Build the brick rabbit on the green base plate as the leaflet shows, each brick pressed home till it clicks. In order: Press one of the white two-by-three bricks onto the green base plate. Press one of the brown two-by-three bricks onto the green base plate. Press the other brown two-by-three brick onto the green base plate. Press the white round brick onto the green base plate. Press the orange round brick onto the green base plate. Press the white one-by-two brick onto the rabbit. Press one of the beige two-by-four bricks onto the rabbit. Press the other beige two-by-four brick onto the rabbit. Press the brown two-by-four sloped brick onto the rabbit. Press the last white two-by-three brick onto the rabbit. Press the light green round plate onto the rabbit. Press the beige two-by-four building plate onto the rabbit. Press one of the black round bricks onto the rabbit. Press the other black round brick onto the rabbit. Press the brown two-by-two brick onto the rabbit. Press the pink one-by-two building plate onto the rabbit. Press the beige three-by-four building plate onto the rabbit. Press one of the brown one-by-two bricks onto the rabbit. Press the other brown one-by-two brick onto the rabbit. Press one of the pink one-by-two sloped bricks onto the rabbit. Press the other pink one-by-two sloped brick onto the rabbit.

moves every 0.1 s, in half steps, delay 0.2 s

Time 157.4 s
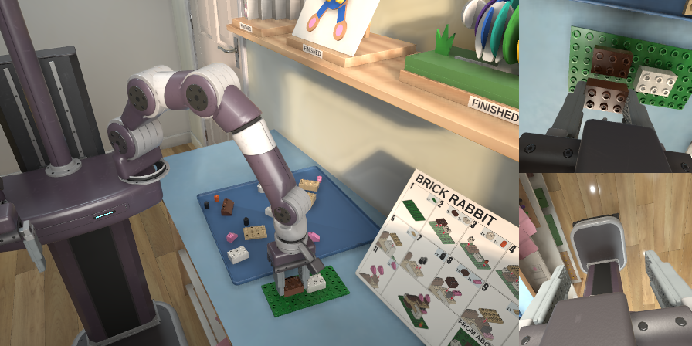C532 R385625371500600500410500456094e347525411 L511675407500600500594500533046e475564430

L497520503
hold
hold
hold
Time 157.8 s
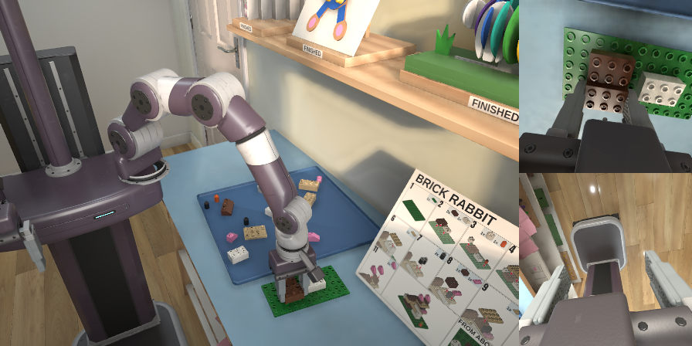C532 R385625371500600500410500456094e347525411 L512681408500600500594500533046e477568429

L494506501
L494512501
L497514500
L499520502
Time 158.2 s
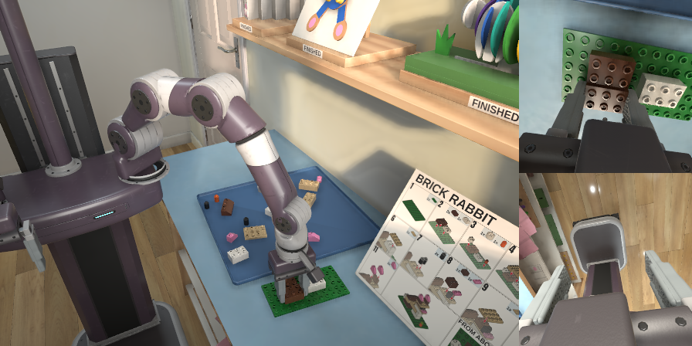C532 R385625371500600500410500456094e347525411 L512682408500600500594500533046e477569429

L499524502
L499528502
L499530502
hold
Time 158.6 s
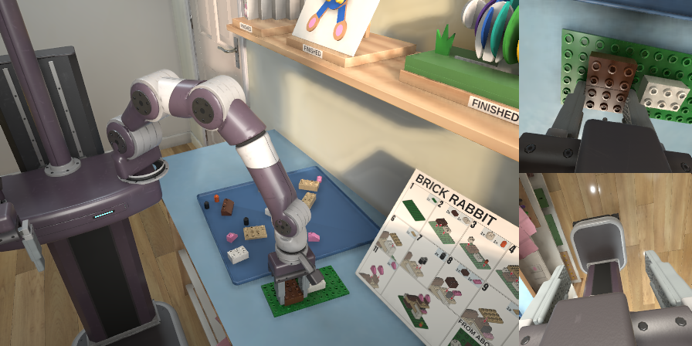C532 R384625371500600500410500456094e347525411 L511683408500600500594500533046e477570429

hold
L499514502
L499502502
L499500502
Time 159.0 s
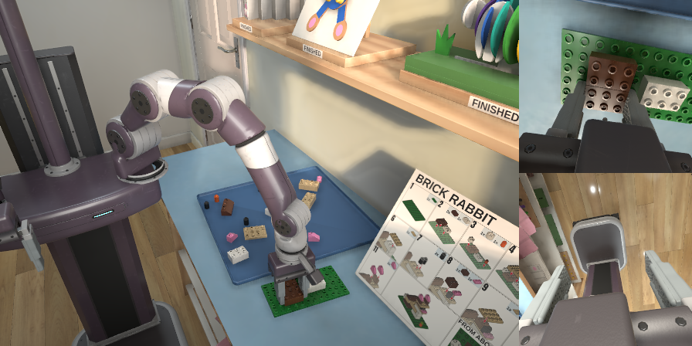C532 R384625371500600500410500456094e347525411 L512683408500600500594500533046e477570429

L497498500500500500510
L496498502500500500507
hold
hold
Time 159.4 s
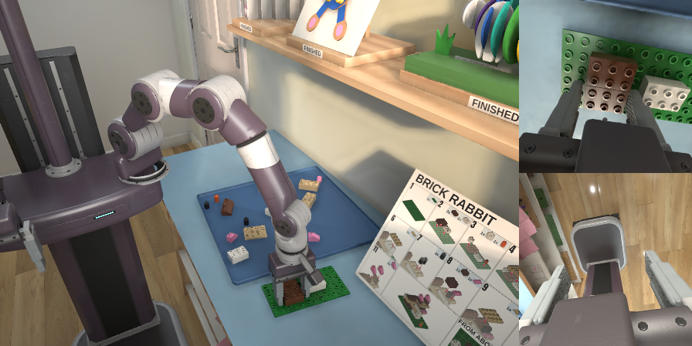C532 R385625371500600500410500456094e347525411 L512683408500600500594500533056e477570429

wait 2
L499482502
L498466506
L494458532500502500500
L490460562500506500500
